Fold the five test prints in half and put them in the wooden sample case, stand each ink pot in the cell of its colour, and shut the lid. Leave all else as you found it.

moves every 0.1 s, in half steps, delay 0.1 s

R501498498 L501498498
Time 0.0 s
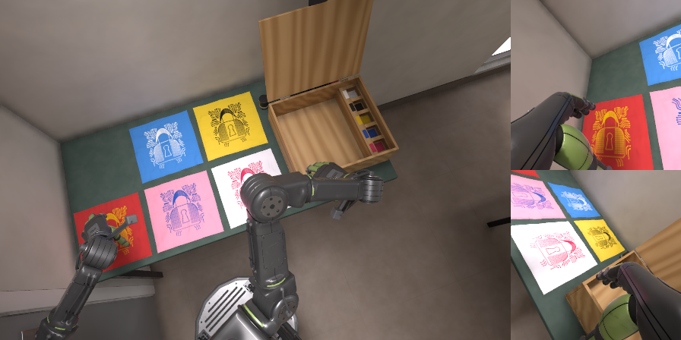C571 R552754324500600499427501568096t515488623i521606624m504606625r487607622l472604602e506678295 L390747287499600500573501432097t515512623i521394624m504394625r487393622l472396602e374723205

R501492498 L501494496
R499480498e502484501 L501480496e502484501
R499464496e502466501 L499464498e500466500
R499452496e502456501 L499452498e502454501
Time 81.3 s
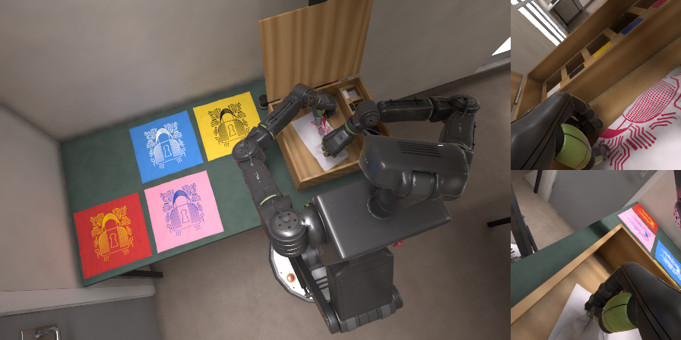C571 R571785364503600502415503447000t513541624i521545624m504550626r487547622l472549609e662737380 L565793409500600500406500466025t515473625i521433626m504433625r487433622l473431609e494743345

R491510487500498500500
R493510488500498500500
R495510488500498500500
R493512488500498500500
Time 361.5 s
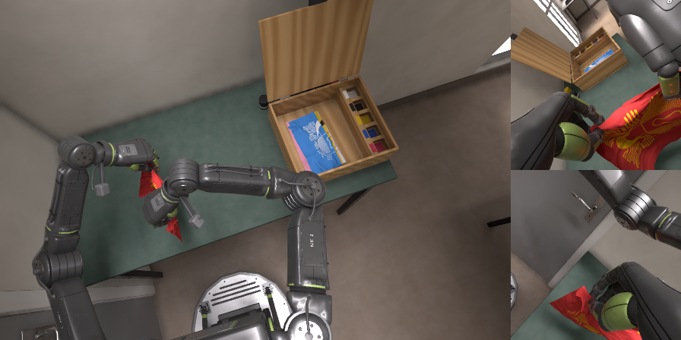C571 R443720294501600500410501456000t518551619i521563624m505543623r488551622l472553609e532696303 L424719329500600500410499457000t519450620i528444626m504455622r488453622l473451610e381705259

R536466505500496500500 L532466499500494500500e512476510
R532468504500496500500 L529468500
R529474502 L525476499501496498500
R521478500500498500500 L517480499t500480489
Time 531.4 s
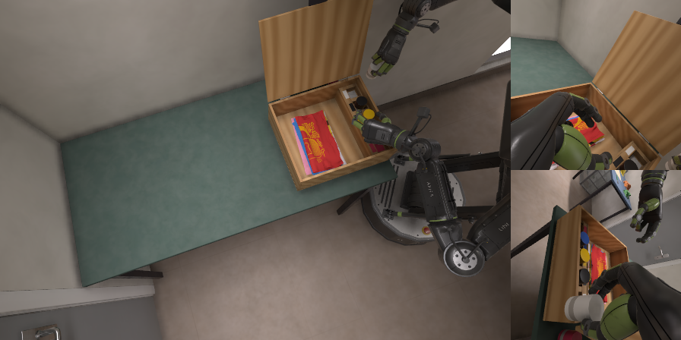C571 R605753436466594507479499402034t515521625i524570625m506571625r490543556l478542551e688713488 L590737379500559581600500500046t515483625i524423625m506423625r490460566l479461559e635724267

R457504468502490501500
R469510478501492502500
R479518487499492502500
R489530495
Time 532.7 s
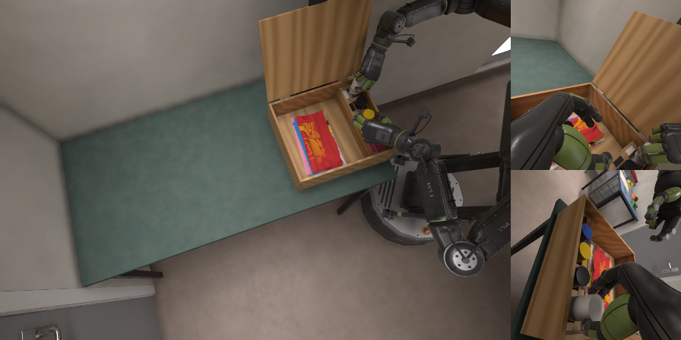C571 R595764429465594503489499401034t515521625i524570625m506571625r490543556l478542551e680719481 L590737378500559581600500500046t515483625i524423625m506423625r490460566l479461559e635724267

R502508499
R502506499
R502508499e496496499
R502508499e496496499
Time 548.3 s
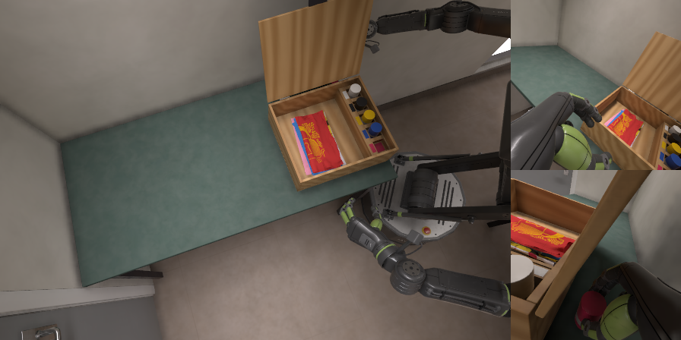C571 R578790450495592460404485476034t515521624i523571625m506570625r490540561l479540556e675731470 L575728301522559578596500473046t515483625i524423625m506423625r490460566l479461559e662692242

hold
Rr500501497l500500498
hold
Ri500492499r500501498l500501498
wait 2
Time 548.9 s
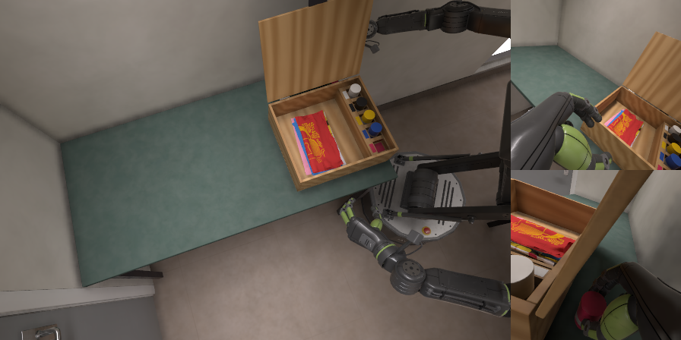C571 R578790450495592460404485476034t515521624i524571625m506570625r490541558l479540553e675731470 L575728301522559578596500473046t515483625i524423625m506423625r490460566l479461559e662692242

Rr499501499l500501499
hold
hold
Rr500501499l500501499
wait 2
R510492503
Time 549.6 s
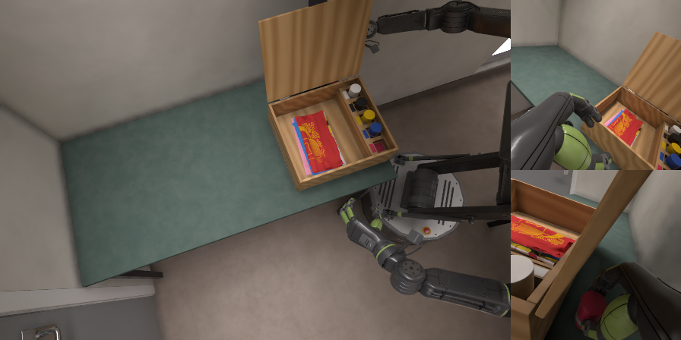C571 R578790450495592460404485476034t515521624i525571625m507570625r490542556l478542551e675731470 L575728301522559578596500473046t515483625i524423625m506423625r490460566l479461559e662692242

R519488506
R530484511499502502500
R542478515e538490541
R551476520e545484545
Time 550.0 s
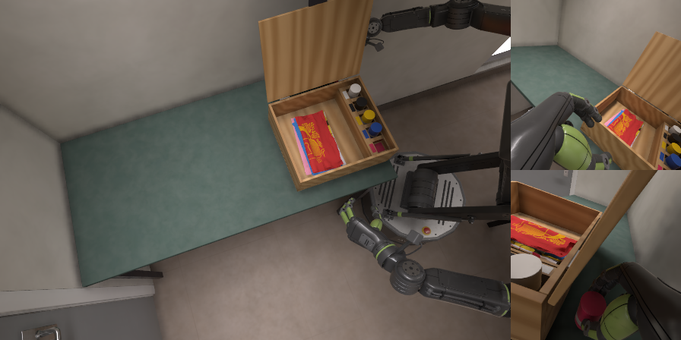C571 R584787452494592461404484477034t515521624i525571625m507570625r490542556l478542551e682730477 L575728301522559578596500473046t515483625i524423625m506423625r490460566l479461559e662692242

R559478520498498499500
R561480519498496499500
R561482519t503515497r500501500
R559482518
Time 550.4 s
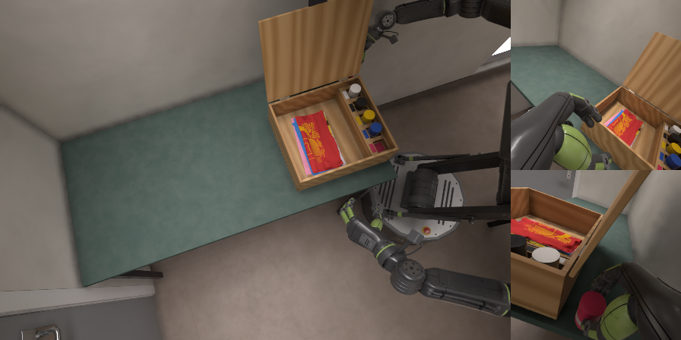C571 R595783455494592460404484476034t515521624i525571625m507570625r490542556l478542551e691728484 L575728301522559578596500473046t515483625i524423625m506423625r490460566l479461559e662692242

R557480517498498499500
R552476514498494499500
R548472508500492500500
R546468499500488500500
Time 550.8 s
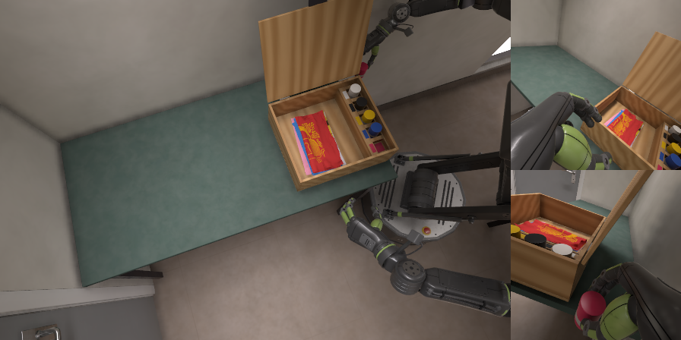C571 R608778458496592460405483472034t516521624i525571626m507570625r490543556l478542551e705724491 L575728301522559578596500473046t515483625i524423625m506423625r490460566l479461559e661692242

R549462490500486500500
R550458480498486499500
R549458471498486499500e527474514
R544460465500484500500e517474512
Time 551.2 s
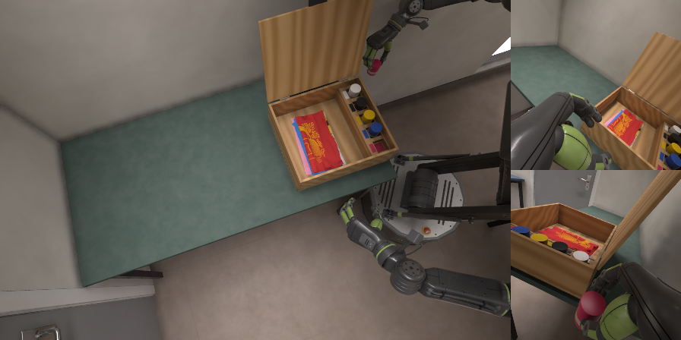C571 R618770454500592460409483463034t516521624i525571626m507570625r490543556l478542551e712719494 L575728301522559578596500473046t515483625i524423625m506423625r490460566l479461559e661692242

R536462463500484500500
R527466460498482499500
R520470456500480500500
R515474450500480500500
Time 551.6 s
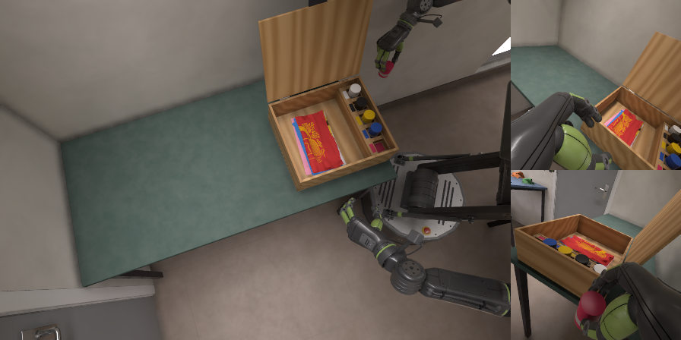C571 R624762445505592460415483451034t516521624i525571626m507570625r490543556l478542551e713716495 L575728301522559578596500473046t515483625i524423625m506423625r490460566l479461559e661692242

R512474447500480500500
R511474445500478500500
R509476442500478500500
R508478440498478499500
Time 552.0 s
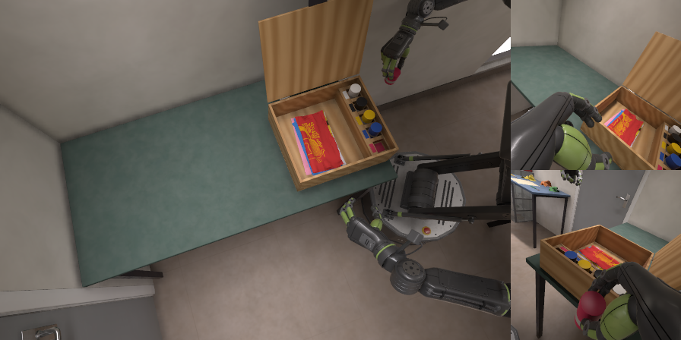C571 R626757433511592462424484438034t516521624i525571626m507570625r490543556l478542551e707717494 L575728301522559578596500473046t515483625i524423625m506423625r490460566l479461559e661692242

R508480438498480499500
R507482437500480500500
R504484439500478500500e451500483
R503490440500478500500t500515497
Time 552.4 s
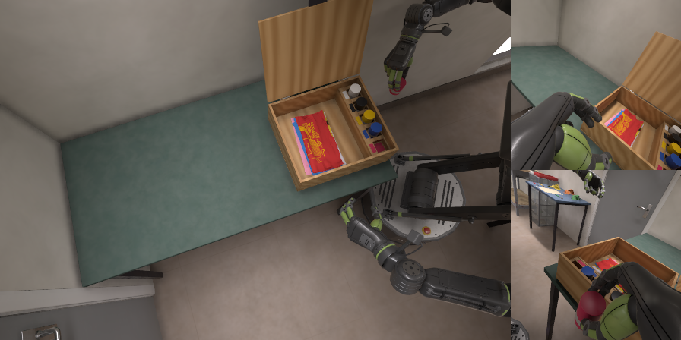C571 R626754418518591464435484426034t516521624i525571626m507570625r490543556l478542551e697718491 L575728301522559578596500473046t515483625i524423625m506423625r490460566l479461559e661692242

R501492442500480500500
R501496442500480500500
R497496441499482502500
R492498437499482502500
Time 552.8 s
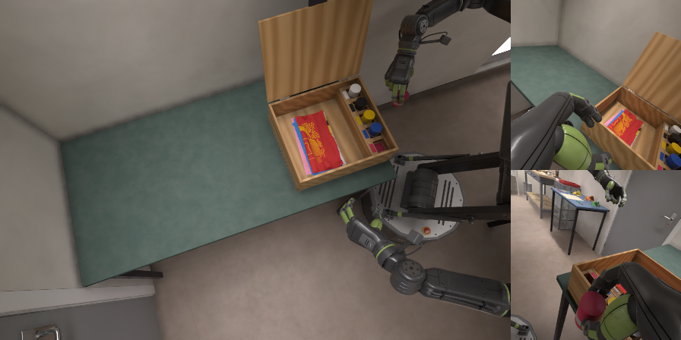C571 R626753405523591467446484417034t515521624i525571625m507570625r490543556l478542551e686720485 L575728301522559578596500473046t515483625i524423625m506423625r490460566l479461559e661692242

R487498433500484500500
R485500433500484500500
R483500432499482502500e439500448
R481500433499482502500
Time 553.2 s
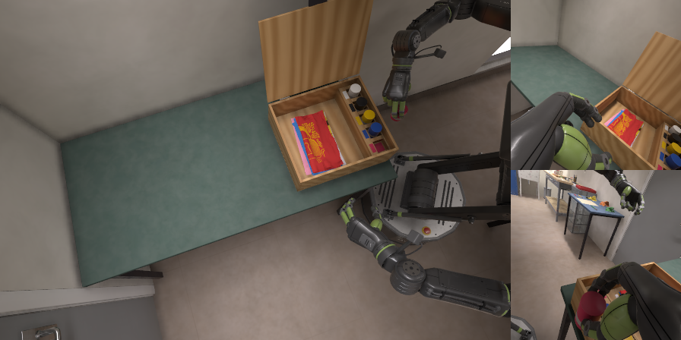C571 R622754390527591470458483411034t515521624i525571625m507570625r490543556l478542551e673721474 L575728301522559578596500473046t515483625i524423625m506423625r490460566l479461559e662692242

R479500439500484500500
R480500448500484500500t503515497
R480502456501484502500
R481506467501486502500
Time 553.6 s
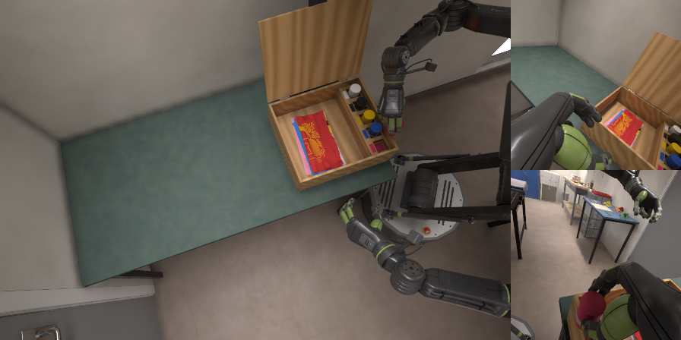C571 R617755378531591474470484406034t516521624i525571626m507570625r490543556l478542551e663722462 L575728301522559578596500473046t515483625i524423625m506423625r490460566l479461559e662692242

R484514476499488502500
R488528484499490502500
R491540489500494500500
R494536494500498500500
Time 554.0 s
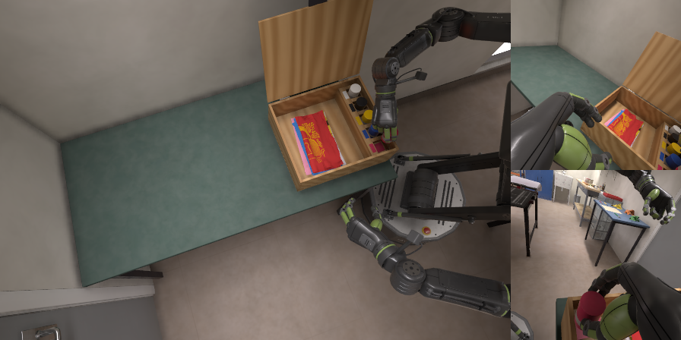C571 R613761374533592477477484404034t516521624i525571626m507570625r490543556l478542551e659724454 L575728301522559578596500473046t515483625i524423625m506423625r490460566l479461559e662692242

R499526498
R500512500
hold
hold
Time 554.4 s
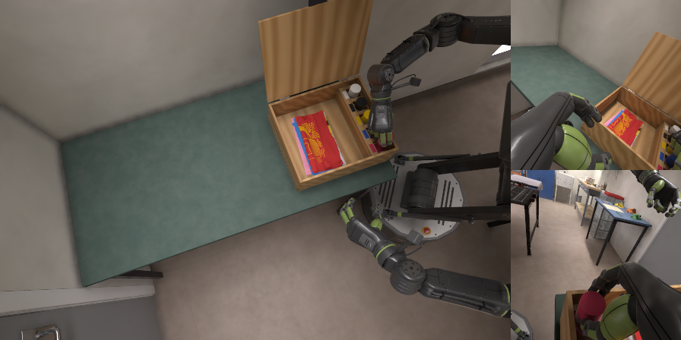C571 R612765373533592477477484404034t516521624i525571626m507570625r490543556l478542551e659726453 L575728301522559578596500473046t515483625i524423625m506423625r490460566l479461559e662692242

R502498501
R501500498500498500500
R501504496
R501504496
R501506498t500515497
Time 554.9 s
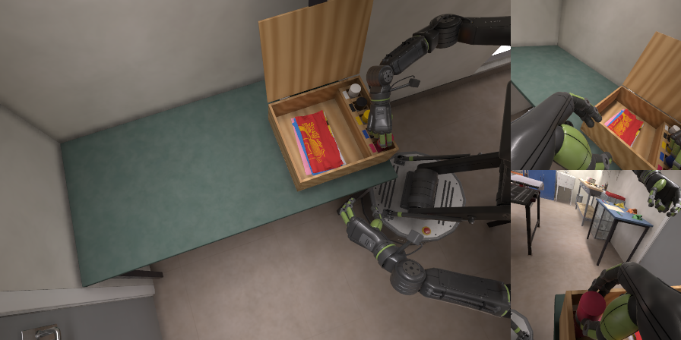C571 R612766372533591477478484404034t516521624i525571626m507570625r490543556l478542551e659726451 L575728301522559578596500473046t515483625i524423625m506423625r490460566l479461559e662692242

R500506500
R502506501
R502504501
R501504502
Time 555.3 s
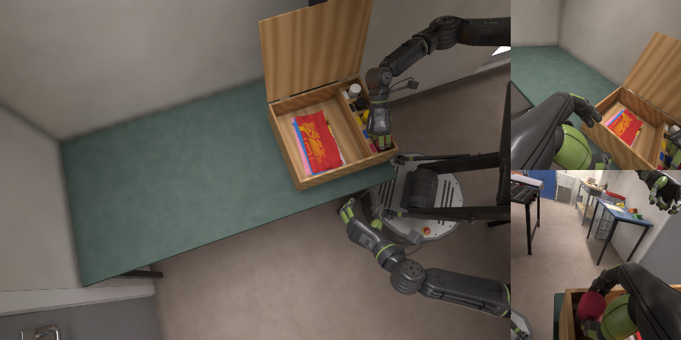C571 R612768372533591477478484404034t515521624i525571626m507570625r490543556l478542551e659727451 L575728301522559578596500473046t515483625i524423625m506423625r490460566l479461559e662692242

R501506502
R504506501
R504506501e499496498
R502506501
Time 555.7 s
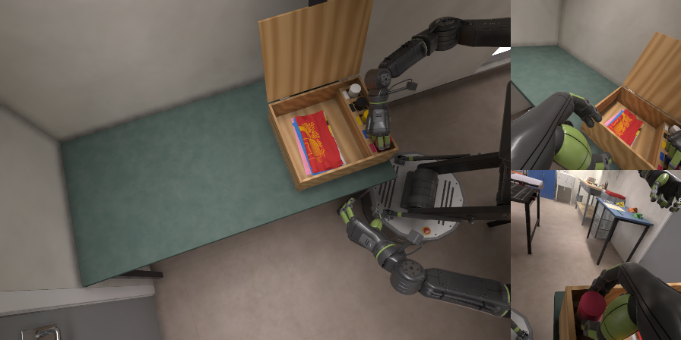C571 R612769372533591477478484404034t515521624i525571626m507570625r490543556l478542551e659728450 L575728301522559578596500473046t515483625i524423625m506423625r490460566l479461559e662692242

R501504502
R504506501
R504506501t502515497i498492498
R504506501
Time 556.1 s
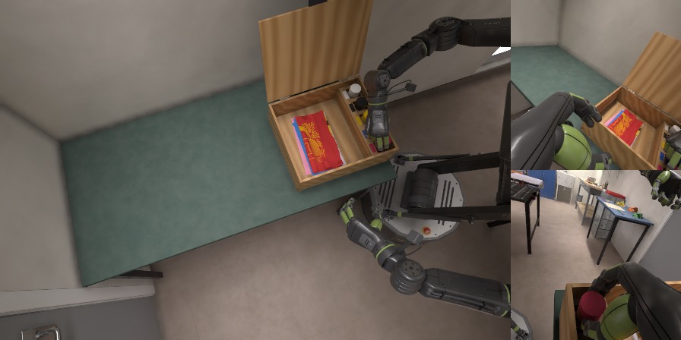C571 R612771372533592477478484404034t515521624i525571626m507570625r490543556l478542551e659728450 L575728301522559578596500473046t515483625i524423625m506423625r490460566l479461559e662692242

R502506501
R502506501
hold
hold
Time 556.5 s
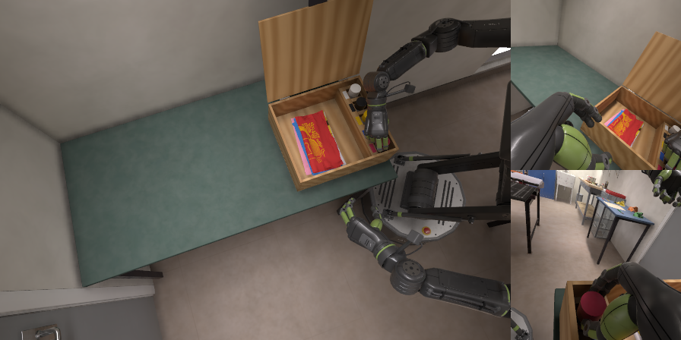C571 R612773372533592477478484404034t515521624i524571625m506570625r490543556l478542551e659729449 L575728301522559578596500473046t515483625i524423625m506423625r490460566l479461559e662692242

hold
Rt501508499i500496499m500497499
Rt499500500i500499500m500499500
R503496503t500498500i500502500m500502500
Rt500498500i500503500m500503500
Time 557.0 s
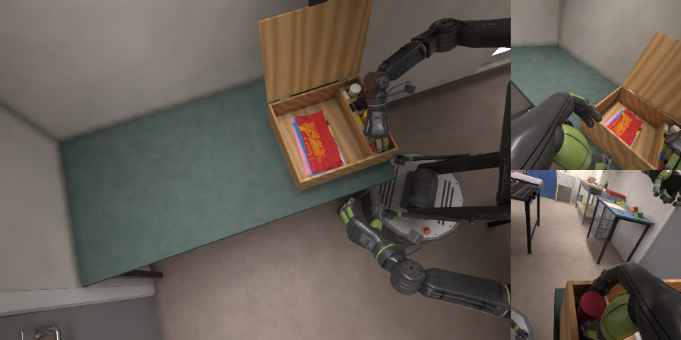C571 R612773372533592477478484404036t515520625i524571625m506570625r490543556l478542551e659729449 L575728301522559578596500473046t515483625i524423625m506423625r490460566l479461559e662692242

hold
hold
Rm500501500r500499502l500499501
R503498503m500501500r500500504l501498505
Rt500501500r500499504l501497505
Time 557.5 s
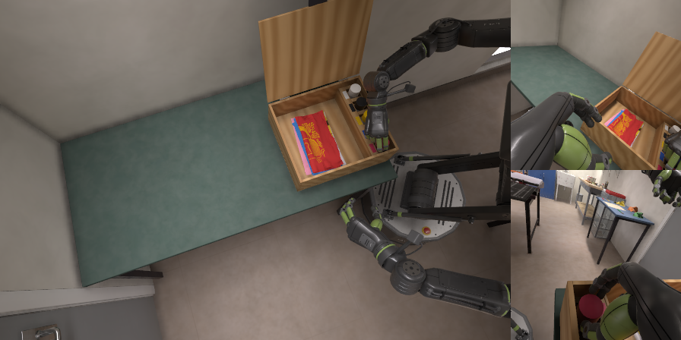C571 R612773372533592477478484404040t515518625i524574625m507573625r490543557l478542551e659729450 L575728301522559578596500473046t515483625i524423625m506423625r490460566l479461559e662692242

Rr500498506l500499504
Rr500499504l500500503
Rl500500503
Rr500500502
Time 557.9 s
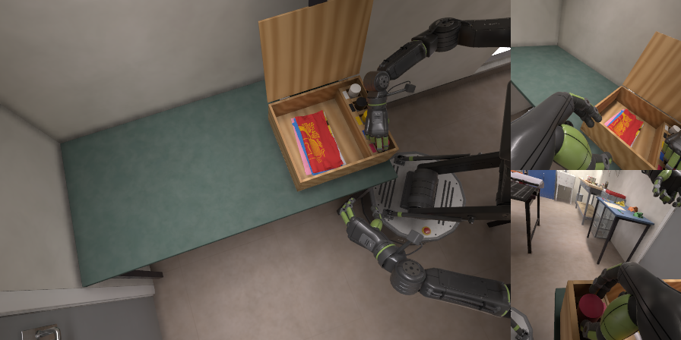C571 R612773373533592477478484404040t515519625i524574625m507574625r490541563l478540557e659729450 L575728301522559578596500473046t515483625i524423625m506423625r490460566l479461559e662692242

Rr500500502
Rl501500501
R502492501r500499501
R503482503499498502500r500499501
R505468506
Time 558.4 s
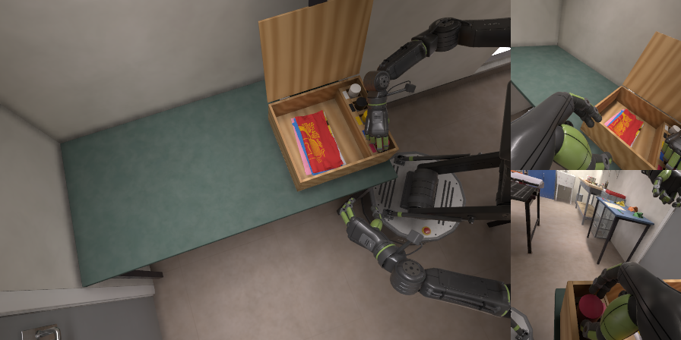C571 R612771373533592477479484404040t515519625i524574625m507574625r490540565l479540559e659728450 L575728301522559578596500473046t515483625i524423625m506423625r490460566l479461559e662692242

R504452507
R504442507
R503440511499504498500
R502444515495510494500
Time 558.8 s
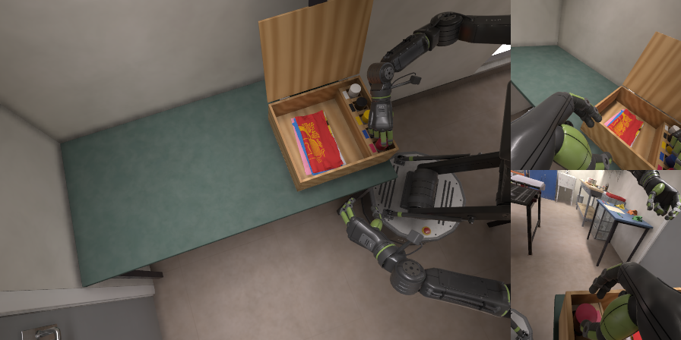C571 R612760374533591477478483404040t515519625i524574625m507574625r490540566l479540559e659724453 L575728301522559578596500473046t515483625i524423625m506423625r490460566l479461559e662692242

R501450517494518494500e508482530
R501456519492522491500
R500460521490522491500
R500462521492522491500
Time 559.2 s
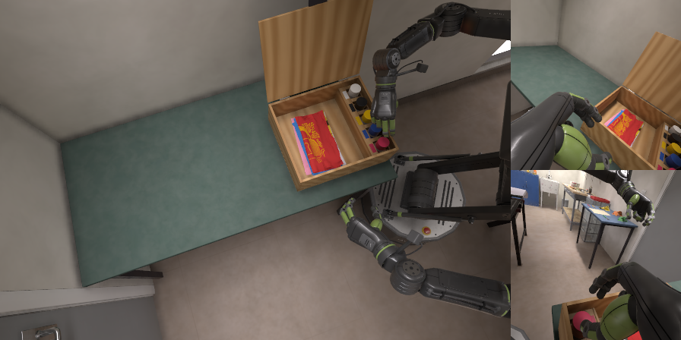C571 R612750378534588466463480409040t515519625i524574625m507574625r490540566l479540559e662721461 L575728301522559578596500473046t515483625i524423625m506423625r490460566l479461559e662692242

R499464523492524491500
R497466522492524491500
R499470525492522491500
R498470527492522491500
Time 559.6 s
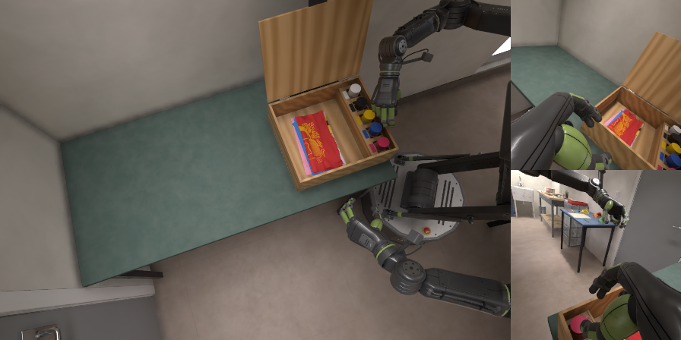C571 R611744382532584457448478418040t515519625i524574625m507574625r490540566l479540559e665720466 L575728301522559578596500473046t515483625i524423625m506423625r490460566l479461559e662692242

R498472529490524491500
R496474528490524491500
R496474528492522491500
R498474529492522491500e519486527
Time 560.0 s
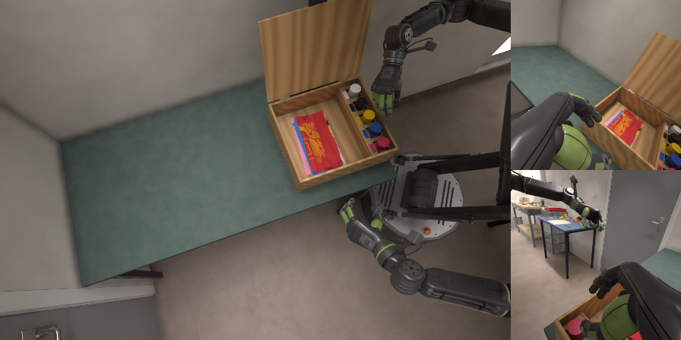C571 R609738387529579446433477430040t515519625i524574625m507574625r490540566l479540559e670720472 L575728301522559578596500473046t515483625i524423625m506423625r490460566l479461559e662692242

R498474529492522491500
R498472529492522491500
R495472530492524493500
R495472530492524491500
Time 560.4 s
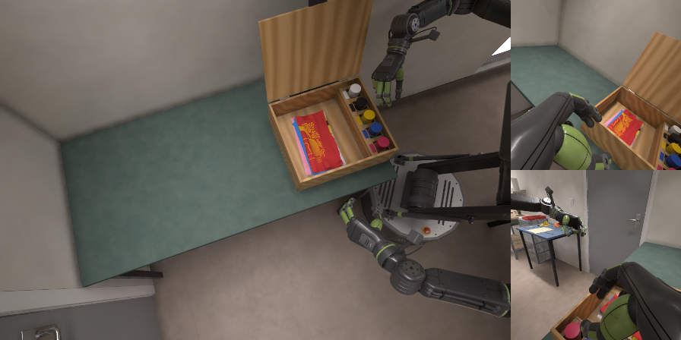C571 R608731394523573436419478446040t515519625i524574625m507574625r490540566l479540559e677717479 L575728301522559578596500473046t515483625i524423625m506423625r490460566l479461559e662692242

R496470528492522491500
R496468528492522491500
R495468530492522491500
R495464530492522491500
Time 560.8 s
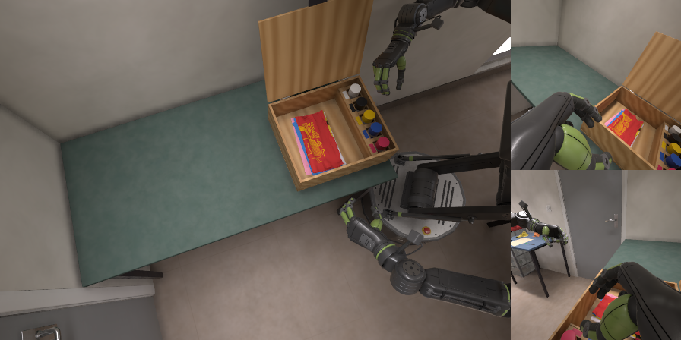C571 R606724400516568428409481462040t515519625i524574625m507574625r490540566l479540559e682714484 L575728301522559578596500473046t515483625i524423625m506423625r490460566l479461559e662692242

R496462528492524491500
R494458527492524491500
R494454527492522491500
R494452527492522491500
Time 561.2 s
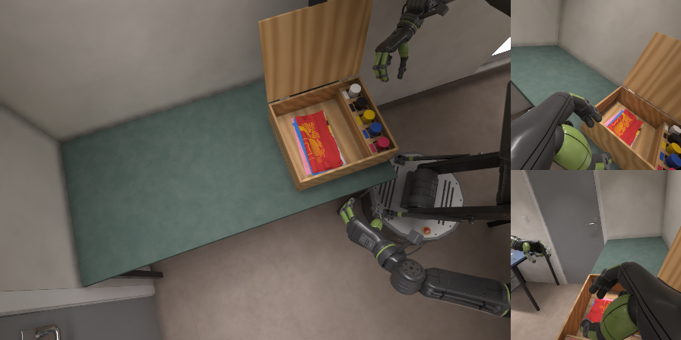C571 R604717405508563423404485478040t515519625i524574625m507574625r490540566l479540559e685710487 L575728301522559578596500473046t515483625i524423625m506423625r490460566l479461559e662692242

R494452527492522491500e516466515
R492450527492522491500
R491446529494524492500
R491446529494524492500
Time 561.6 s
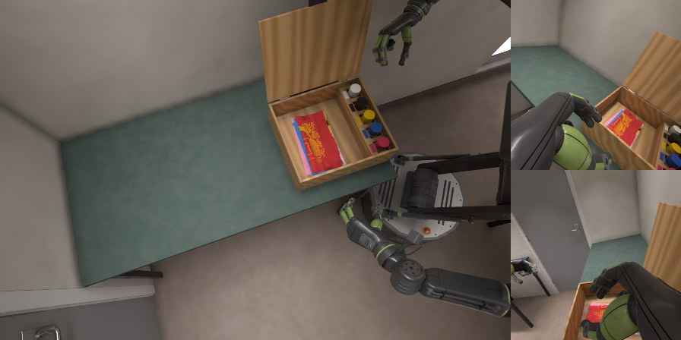C571 R601706410498558419401490495040t515519625i524574625m507574625r490540566l479540559e688703490 L575728301522559578596500473046t515483625i524423625m506423625r490460566l479461559e662692242

R489446528492524491500
R489448528492522491500
R489450528492522493500
R487450529492524493500
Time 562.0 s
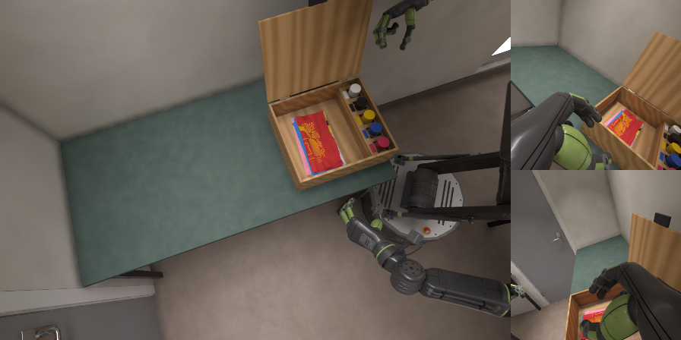C571 R598694416487554417401497513040t515519625i524574625m507574625r490540566l479540559e690696491 L575728301522559578596500473046t515483625i524423625m506423625r490460566l479461559e661692242

R486454531492524491500
R486456531492522491500
R486460531492522491500e501468498
R486462531492524491500
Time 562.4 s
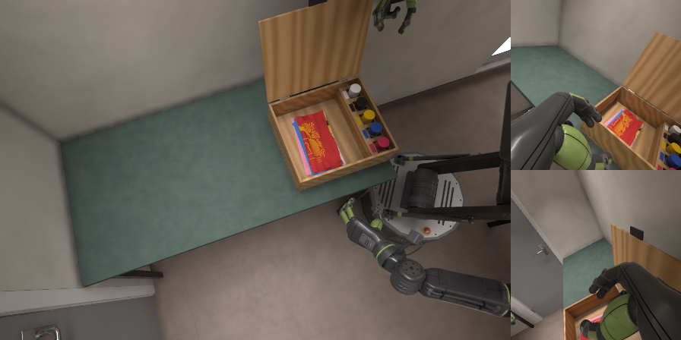C571 R594683424474549417406506532040t515519625i524574625m507574625r490540566l479540559e690688492 L575728301522559578596500473046t515483625i524423625m506423625r490460566l479461559e661692242

R484468533494524492500
R484474533494524492500
R483480535492524491500
R481486536492522491500
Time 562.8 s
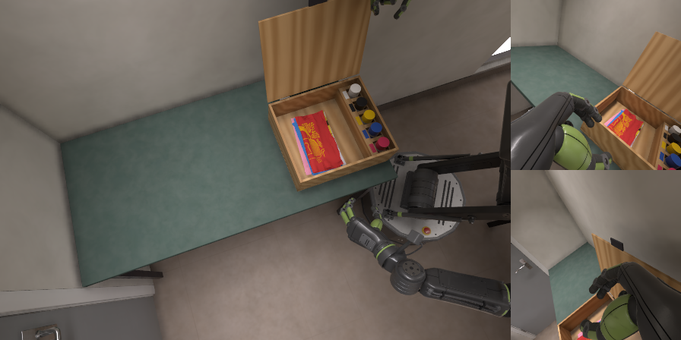C571 R590678430464547419413513547040t515519625i524574625m507574625r490540566l479540559e690684491 L575728301522559578596500473046t515483625i524423625m506423625r490460566l479461559e662692242

R479492535492522493500
R474498536494524494500
R469498539494524492500
R463500539492522491500
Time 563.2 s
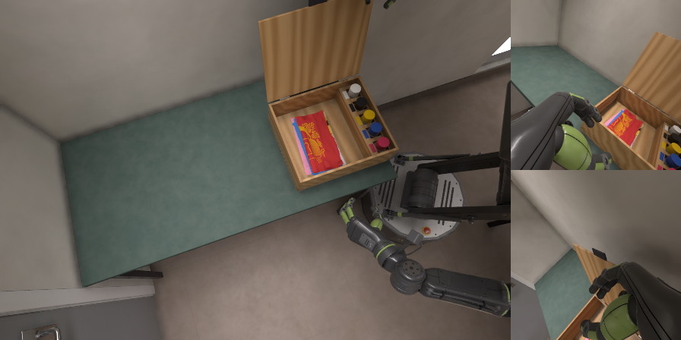C571 R584677438453545424423521560040t515519625i524574625m507574625r490540566l479540559e689682490 L575728301522559578596500473046t515483625i524423625m506423625r490460566l479461559e662692242

R454502540492524491500
R450506541492524491500
R445506542492524493500e465488477
R447508538494522494500e466488475
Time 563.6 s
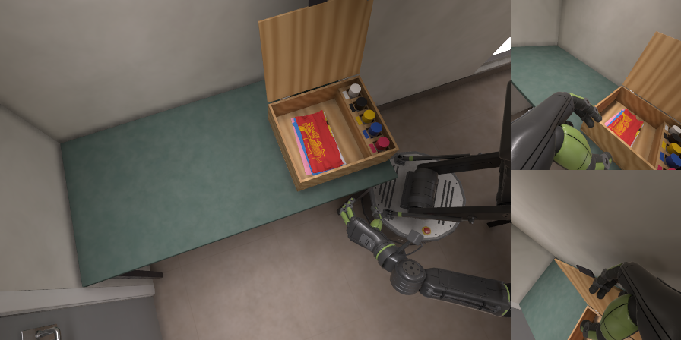C571 R571679449442543431438532572040t515519625i524574625m507574625r490540566l479540559e681680486 L575728301522559578596500473046t515483625i524423625m506423625r490460566l479461559e662692242

R452508535495520494500
R462508530495516494500
R474506523495512496500
R485504514499508498500
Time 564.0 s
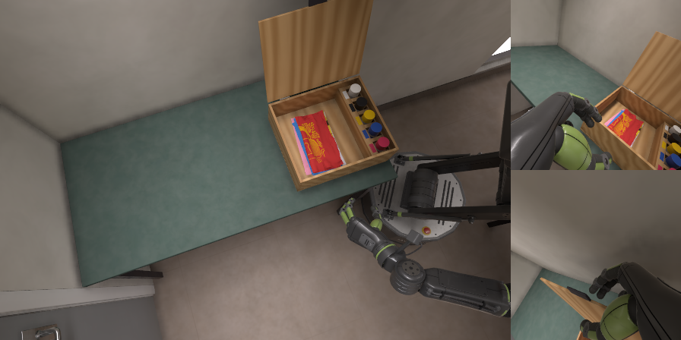C571 R562681455436543436448537577040t515519625i524574625m507574625r490540566l479540559e675679481 L575728301522559578596500473046t515483625i524423625m506423625r490460566l479461559e662692242

R496500507500504500500
hold
hold
hold
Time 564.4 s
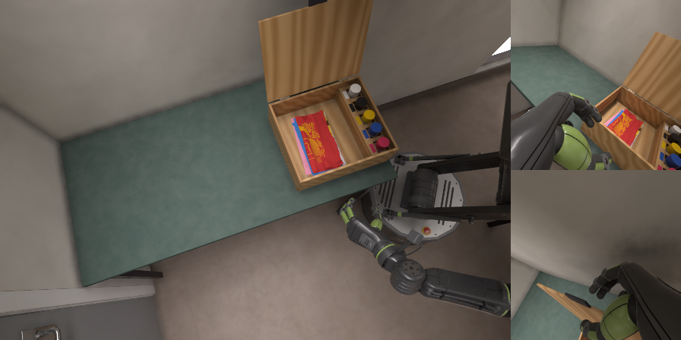C571 R561681456435543438450537578040t515519625i524574625m507574625r490540566l479540559e675679480 L575728301522559578596500473046t515483625i524423625m506423625r490460566l479461559e662692242

R500500500t500513500i500488500m500488500
R496502501
R492504500t500506500i500494500m500495500
R490506499t500506498i499497499m500498499r500500499
R486508498t500502500i500498500m500498500r500500501
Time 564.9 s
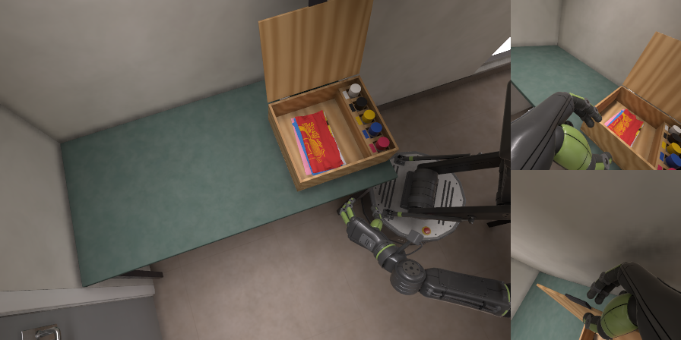C571 R559682456435544438450537578019t515530625i524564625m507564625r490540566l479540559e673679479 L575728301522559578596500473046t515483625i524423625m506423625r490460566l479461559e662692242

R484508497t500505498i499496499m500496499r500500499
R485508495t501508498i499495499m499495499r500500498l500500498
R485508493t500499500i500501500m500501500r499500500l500499500
R485508493t500502500i500499500m500499500r499500500
